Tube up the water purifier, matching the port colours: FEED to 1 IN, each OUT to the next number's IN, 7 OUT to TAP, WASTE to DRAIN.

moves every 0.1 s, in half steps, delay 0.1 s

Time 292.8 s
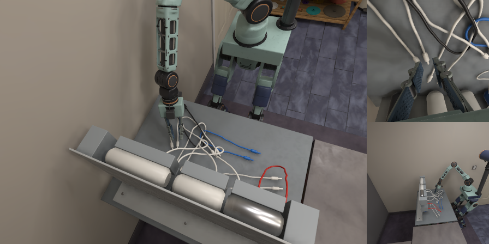C561 R464720354498592461600500496026e486587432

hold
R502500500
hold
hold
hold
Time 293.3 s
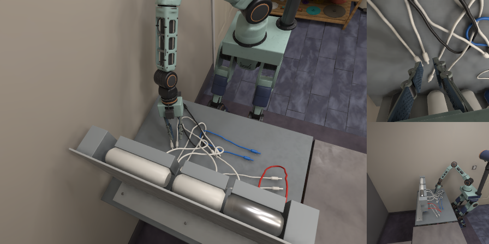C561 R463719354498592461600500496026e486587432

hold
hold
hold
hold
hold
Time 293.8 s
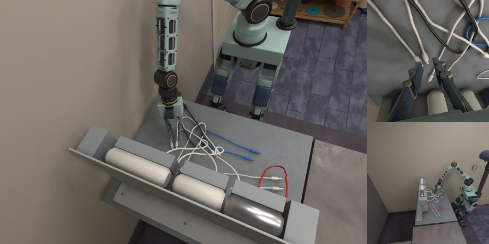C561 R463719354498592461600500496026e486587432

hold
hold
hold
hold
hold
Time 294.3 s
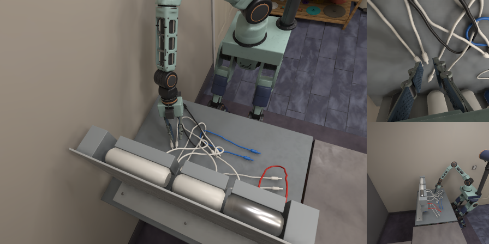C561 R463719354498592461600500496026e486587432

hold
R499528496492500501500
R501554492486500500500
R499552492490500500500
R499534492
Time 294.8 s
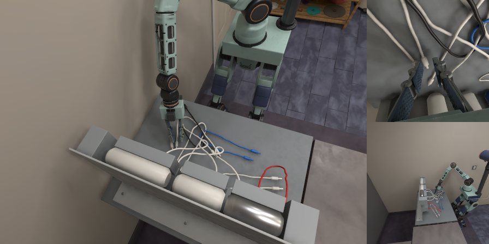C561 R463725353499590456600500496026e482592433

R501522494
R502514498
R500506500
hold
R500504500500500500490
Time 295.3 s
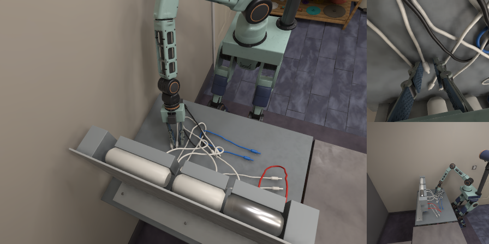C561 R463731352498589455600500496026e479596432

R500504500500500500490
R500504500500500500490
R498504500500500500483
hold
hold
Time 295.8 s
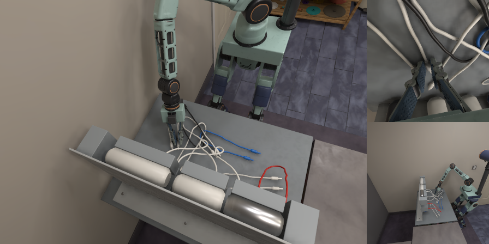C561 R463731352498589454600500496014e479597432

R500502500
hold
hold
hold
R499476506
R500446514
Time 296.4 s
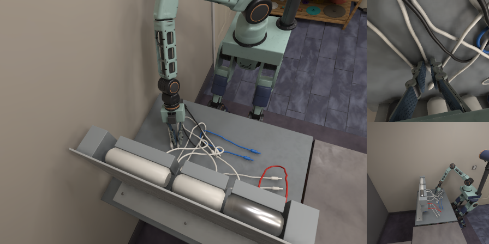C561 R463731352498589454600500496012e479597432

R497412521
R494394527
R489388530500502500500
R487390530500504498500e545444566
R483386531500506498500e550448561
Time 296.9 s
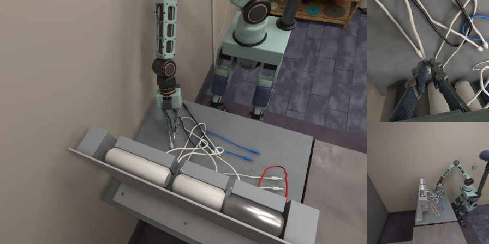C561 R462708358497589454600501495013e489581444

R481386531500508500500e557450554
R481388531502510500500
R479390532502510498500
R477388532500512498500
R477388532500512498500
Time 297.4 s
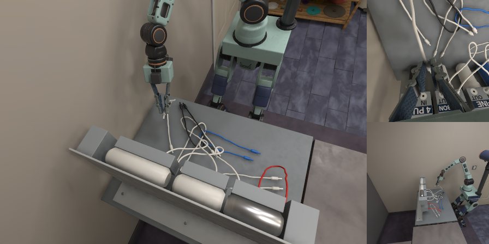C561 R457677367494589456599500487013e505567457

R477388532500512500500
R476388530500512500500
R479386532500512500500
R479386532500512500500
R476390528500512498500
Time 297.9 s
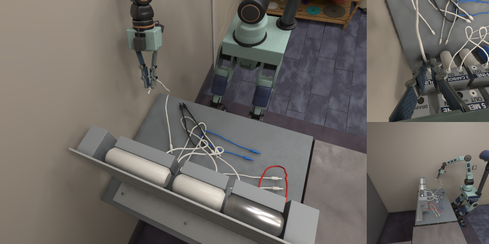C561 R451650375489589457597500476013e523559460

R474398518500512498500e518494497
R477450481500512500500e486504498
R483514444498512500500
R491562427498512500500
R499586429498510502500
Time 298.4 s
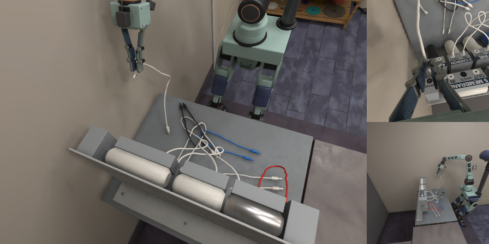C561 R445629376485589458594500465013e524558458

R503596431498510502500
R503596431498510500500
R501594431
R501596429500504502500
R497592428
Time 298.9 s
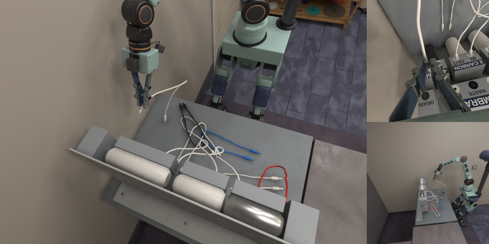C561 R445652357481589459590499457012e510564449

R492592424
R485582431498500500500
R482570436
R482550450
R486534464e475532469
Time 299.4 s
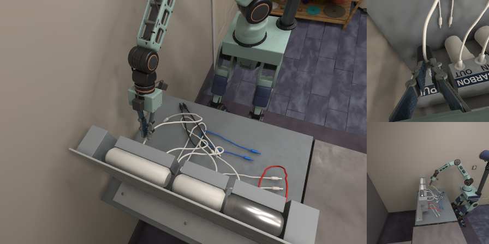C561 R443678336481589459590500456013e497576432

R491518481
hold
hold
hold
hold
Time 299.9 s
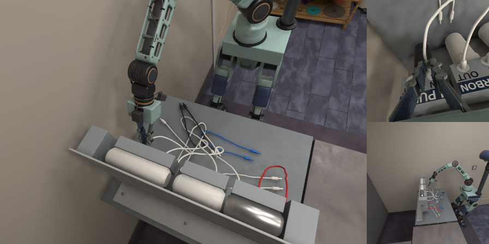C561 R441683331480589459590500456013e494581428

hold
hold
hold
hold
hold
